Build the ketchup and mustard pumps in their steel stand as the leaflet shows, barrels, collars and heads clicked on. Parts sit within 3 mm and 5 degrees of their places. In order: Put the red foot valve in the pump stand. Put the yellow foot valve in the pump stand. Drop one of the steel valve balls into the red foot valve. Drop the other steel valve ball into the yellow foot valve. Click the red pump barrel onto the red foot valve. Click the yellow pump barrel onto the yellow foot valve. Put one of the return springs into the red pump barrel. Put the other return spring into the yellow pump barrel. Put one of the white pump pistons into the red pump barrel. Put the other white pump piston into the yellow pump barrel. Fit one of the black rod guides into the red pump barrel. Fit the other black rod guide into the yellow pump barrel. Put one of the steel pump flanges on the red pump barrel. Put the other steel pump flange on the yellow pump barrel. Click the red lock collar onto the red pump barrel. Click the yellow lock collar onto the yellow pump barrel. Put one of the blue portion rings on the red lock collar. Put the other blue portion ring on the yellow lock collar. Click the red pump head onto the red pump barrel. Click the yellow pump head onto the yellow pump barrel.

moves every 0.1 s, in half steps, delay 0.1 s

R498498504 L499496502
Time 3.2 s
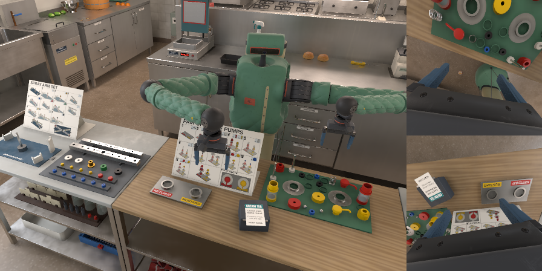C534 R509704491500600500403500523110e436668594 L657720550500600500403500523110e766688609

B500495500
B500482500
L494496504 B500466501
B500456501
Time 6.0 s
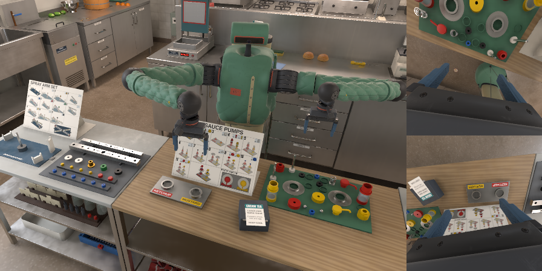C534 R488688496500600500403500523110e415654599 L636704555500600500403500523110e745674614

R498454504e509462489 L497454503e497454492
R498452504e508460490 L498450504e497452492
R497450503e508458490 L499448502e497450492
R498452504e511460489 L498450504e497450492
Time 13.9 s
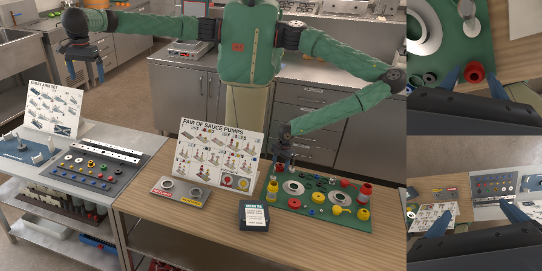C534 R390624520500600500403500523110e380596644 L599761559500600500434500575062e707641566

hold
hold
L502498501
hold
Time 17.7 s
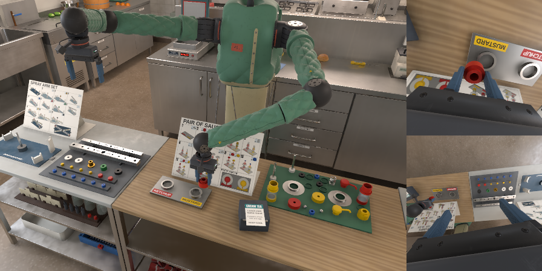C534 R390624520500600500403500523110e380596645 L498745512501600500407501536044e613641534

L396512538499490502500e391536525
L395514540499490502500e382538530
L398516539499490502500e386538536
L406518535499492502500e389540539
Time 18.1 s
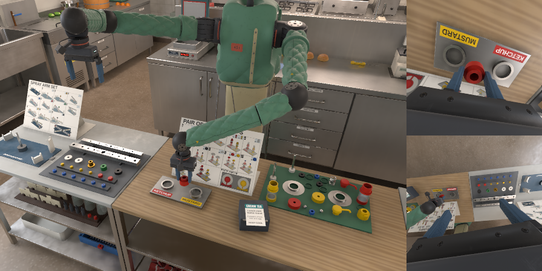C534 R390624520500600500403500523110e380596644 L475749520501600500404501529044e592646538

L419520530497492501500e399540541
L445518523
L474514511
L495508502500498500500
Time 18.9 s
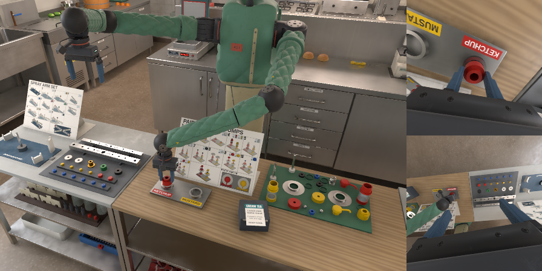C534 R390624520500600500403500523110e381596644 L457755526501600500403501523044e574652545

L501498503
L501500503
L503502503
L504504502
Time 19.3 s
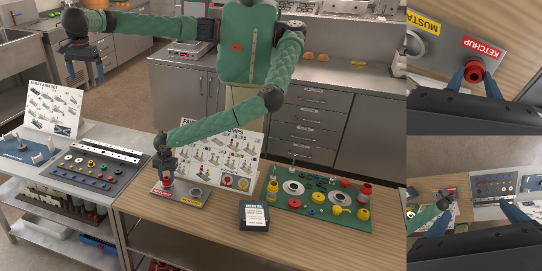C534 R390624520500600500403500523110e380596644 L456755526501600500403501523044e573653546

L504506502
L502508501
L502506501
L502506501
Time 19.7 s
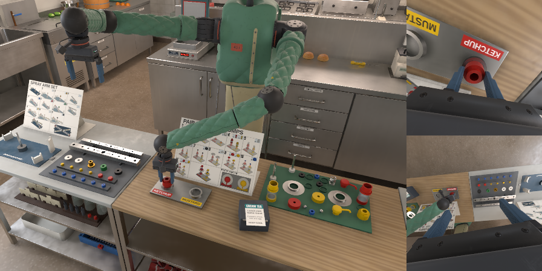C534 R390624520500600500403500523110e381596644 L456757526501600500403501523044e573654546

L501506503
L503506503
L504502502
hold
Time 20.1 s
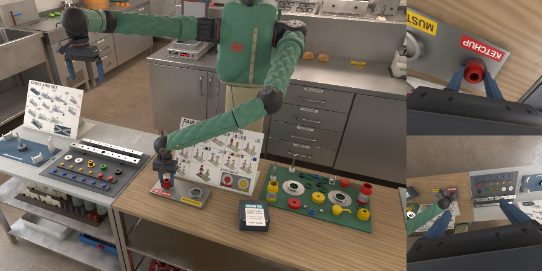C534 R390624520500600500403500523110e381596644 L456759526501600500403501523044e573655547

L502498501
hold
L501498503500500500513
hold
hold
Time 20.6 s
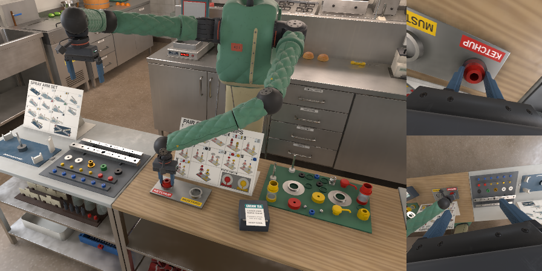C534 R390624520500600500403500523110e380596644 L456760526501600500403501523045e573656547

L504498502
hold
hold
hold
hold
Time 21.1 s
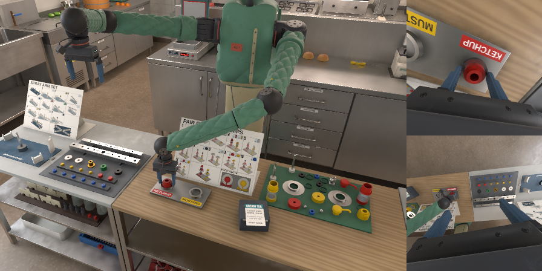C534 R390624520500600500403500523110e381596644 L456760526501600500403501523057e573656547

hold
L501494503
hold
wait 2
L504478502
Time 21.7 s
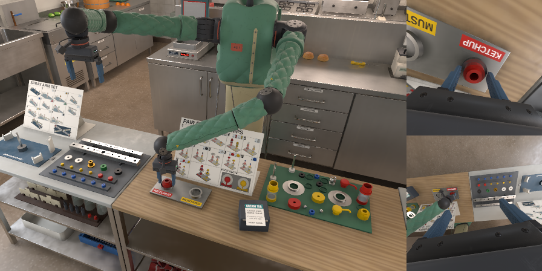C534 R390624520500600500403500523110e381596644 L456759526501600500403501523057e573656547

L506458500e492484499
L520434497e507468488
L537424493500500500504e527462481
L566430486
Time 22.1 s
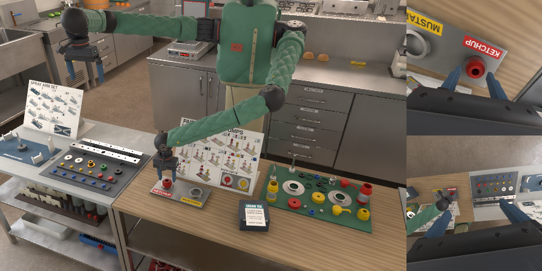C534 R390624520500600500403500523110e381596644 L458752526501600500403501523057e575650544

L590444480
L607464476e586482474
L610480478e588488480
L610490478e584494484
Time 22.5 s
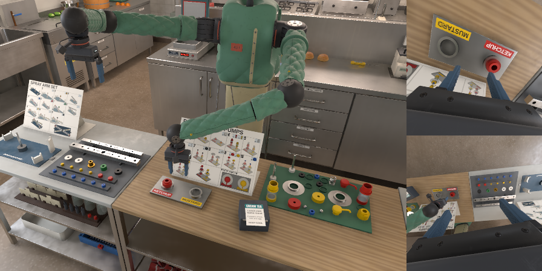C534 R390624520500600500403500523110e381596644 L475741522500600499403501523061e594642537

L609492477e583494488
L609492475e587496492
L613492477e590498496
L613492477e589498499
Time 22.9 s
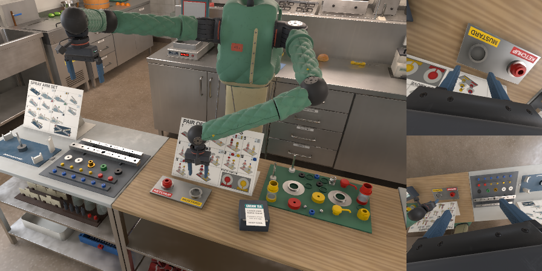C534 R390624520500600500403500523110e380596644 L497740517500600500403500523061e615638534

L614492475e585494502
L609492475e584496506
L611492476e585494509
L610494478e582496512
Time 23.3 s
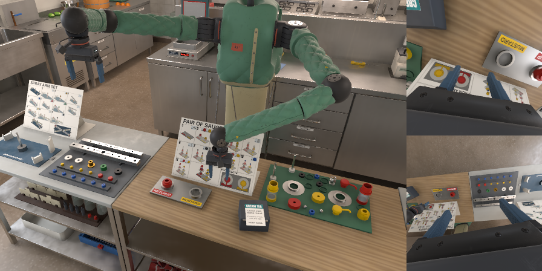C534 R390624520500600500403500523110e380596644 L521738512500600500403500523061e636635534

L610494478500500500500e578498514
L613494477e583496519
L610496478e578496521
L611496476e571502522
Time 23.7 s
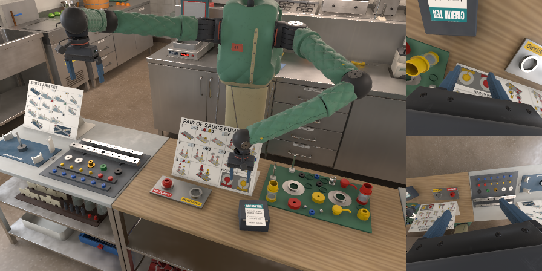C534 R390624520500600500403500523110e380596644 L544738507500600500403500523061e657632538

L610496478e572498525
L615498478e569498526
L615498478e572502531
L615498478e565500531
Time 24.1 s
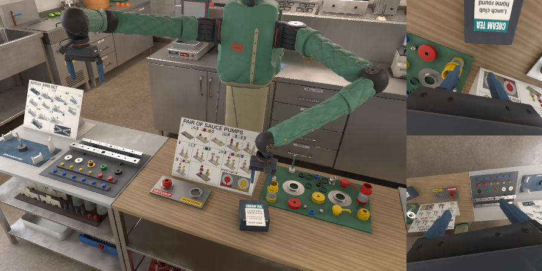C534 R390624520500600500403500523110e380597644 L566738502500600500403500523061e675630544

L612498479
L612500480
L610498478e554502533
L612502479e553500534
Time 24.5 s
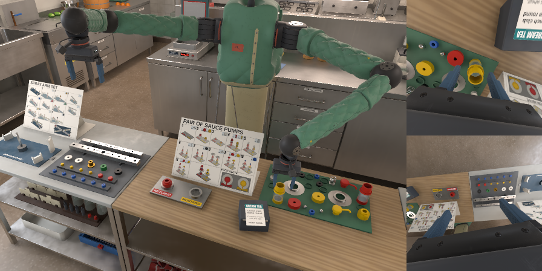C534 R390624520500600500403500523110e380596644 L590738497500600500403500523061e692629553

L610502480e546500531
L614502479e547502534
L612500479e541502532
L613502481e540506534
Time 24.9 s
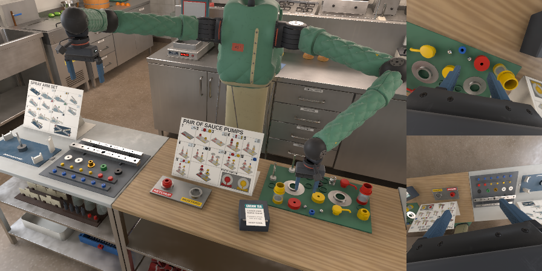C534 R390624520500600500403500523110e380596644 L613738493500600500403500523061e705627562

L609502482e532508528
L613504481e533506531
L612504479e526506526
L610504480e524506525
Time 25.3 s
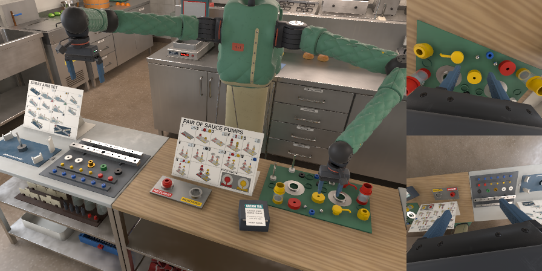C534 R390624520500600500403500523110e380596644 L637739488500600500403500523061e715627571

L610502480500500500500e520506521
L609510482e515510517
L604516482e510510513
L588534486e498520499
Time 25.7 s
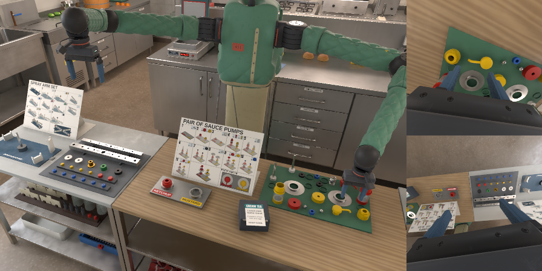C534 R390624520500600500403500523110e380596644 L660741484500600500403500523061e722628579

L569544489e490522492
L537542493
L513528499
L500512500
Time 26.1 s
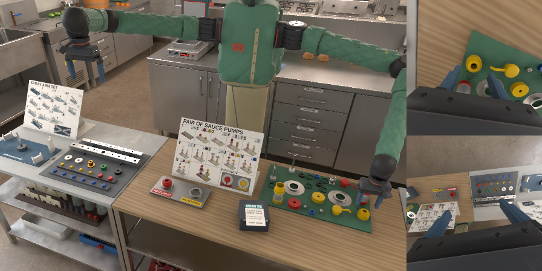C534 R391623520500600500403500523110e380596644 L674750481500600500403500523061e724631580

hold
L498496504
hold
hold
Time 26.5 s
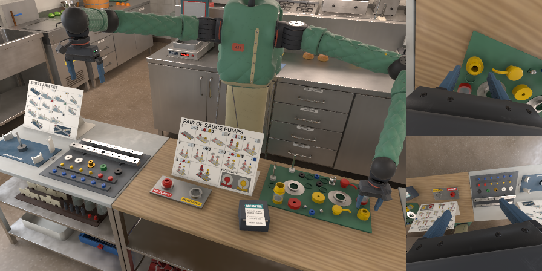C534 R391624520500600500403500523110e380596644 L675752481500600500403500523061e723632580

hold
L497496501
L497496503
L497496503
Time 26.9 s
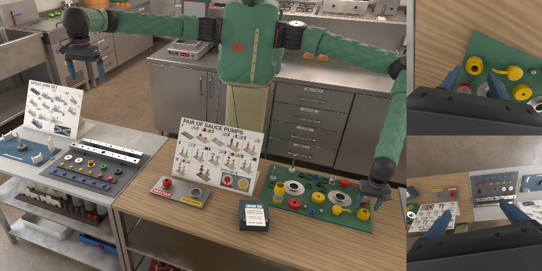C534 R391624520500600500403500523110e380596644 L674752481500600500403500523061e723632580

hold
hold
L499508502
L499522502
L499532502
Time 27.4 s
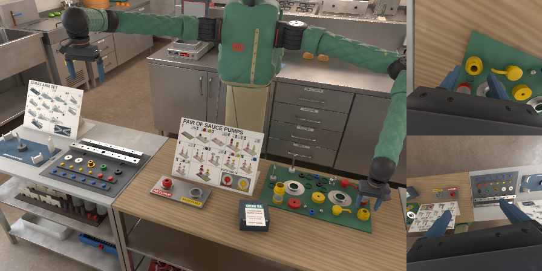C534 R391624520500600500403500523110e380596644 L674752481500600500403500523061e723632580

L500534500
L499528502
L498518504
L499504502
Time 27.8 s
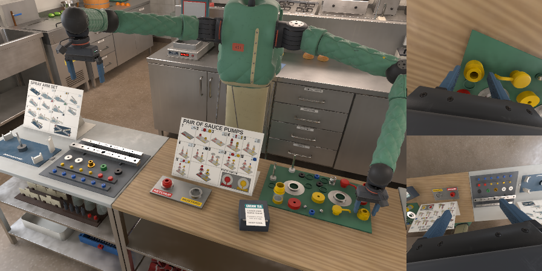C534 R391624520500600500403500523110e380596644 L674760481500600500403500523061e721635578

hold
hold
L501498503500500500473
hold
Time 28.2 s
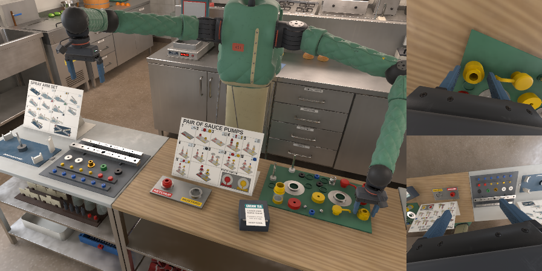C534 R391624520500600500403500523110e380596644 L674761481500600500403500523061e720636577

hold
L499496502
hold
hold
L499476502e491494490
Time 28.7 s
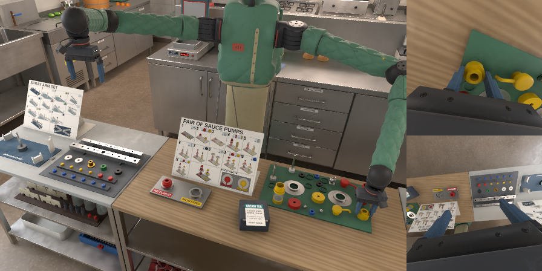C534 R391624520500600500403500523110e380596644 L674761481500600500403500523044e720636577

L497456503e495484491
L485430505
L466418510
L441420513
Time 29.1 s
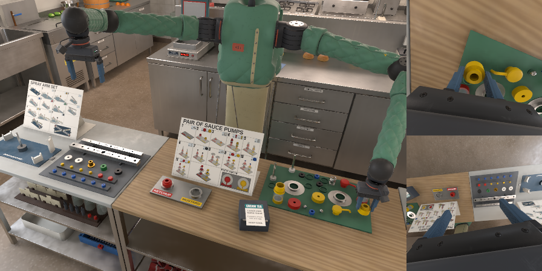C534 R391624520500600500403500523110e380596644 L672751481500600500403500523044e722632579

L419432514e481484477
L402450518e470486466
L393464519e460490456
L390474520e456498454
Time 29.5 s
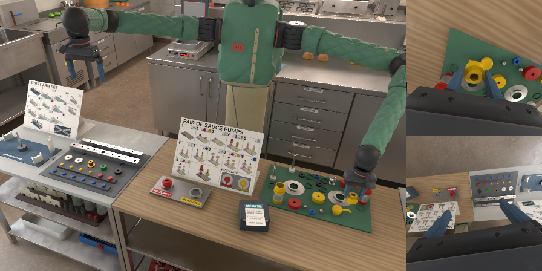C534 R390624520500600500403500523110e380596644 L655739484500600500403500523044e722627578

L390476520e452502453
L387478523e446500448
L391478525e442500446
L388478521e441502448
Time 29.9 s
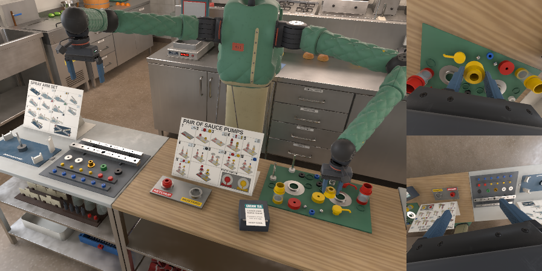C534 R391624520500600500403500523110e380596644 L631735488500600500403500523044e715626570

L388480520e434506445
L390484522e433502447
L387484523e426502444
L390488522e422508447
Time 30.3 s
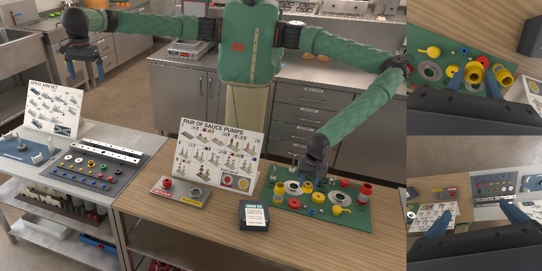C534 R390624520500600500403500523110e380596644 L608732492500600500403500523044e704625561

L390490522e422510449
L388492521e413510448
L389498524e409514448
Re509502478 L388494521
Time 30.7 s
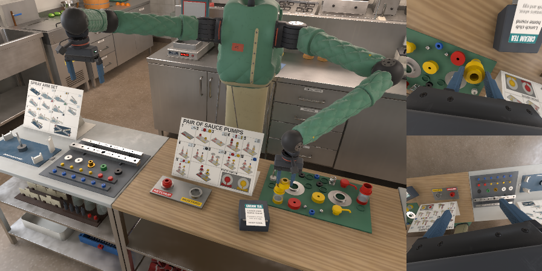C534 R390624520500600500403500523110e380596645 L584731496500600500403500523044e690625552

L390502522e404518455
L388502520e402524460
L391512525e399532461
L392504521e397522467
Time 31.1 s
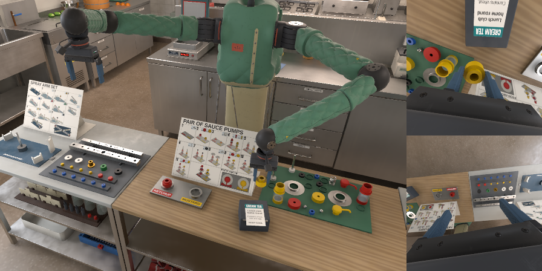C534 R390624520500600500403500523110e380597644 L560732500500600500403500523044e672627543

L391514523e390532468
L390510520e390524473
L391520523e391532477
L392516521e386534482
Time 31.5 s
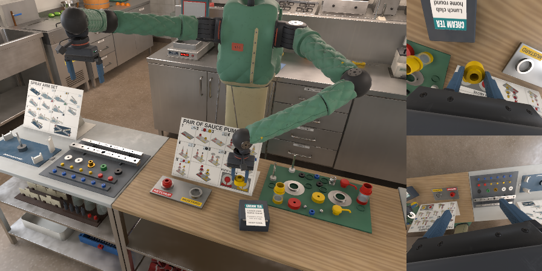C534 R390624520500600500403500523110e380596645 L537735504500600500403500523044e653630537

L391518523e382538487
L394520522e385536492
L394522522e387536497
L394526522e384540503
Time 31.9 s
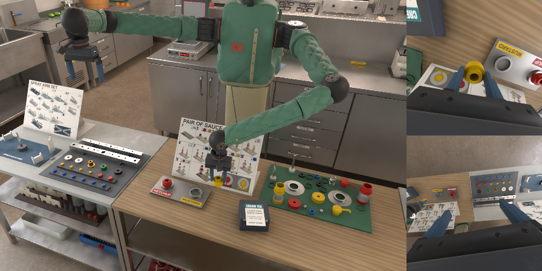C534 R390624520500600500403500523110e380596644 L514740508500600500403500523044e632635534

L399534520e382546508
L415546517
L436556513
L467548508
